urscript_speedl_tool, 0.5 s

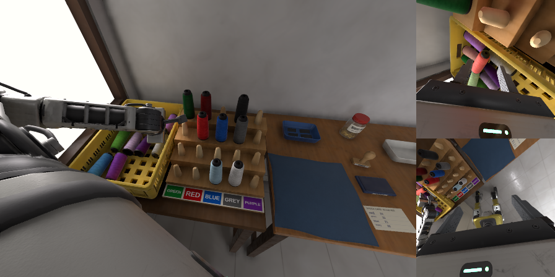R 260 14 176, 0 100 0, 83 0 -56, 110. L -177 434 440, -12 77 63, -1 64 -77, 56. Base. Head 34 48. Camera 585, 0 74 67, 100 0 0

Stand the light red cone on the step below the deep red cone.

speedl(in_tool([0.000, 0.000, 0.000, 0.00, 0.00, 0.00]), a=5) # right
rq_move(0) # right
speedl(in_tool([-0.064, -0.059, 0.088, -0.82, -0.46, 0.90]), a=5) # left
rq_move(126) # left
set_base([0.000, 0.000, 0.000])
set_head([0.00, 0.00])
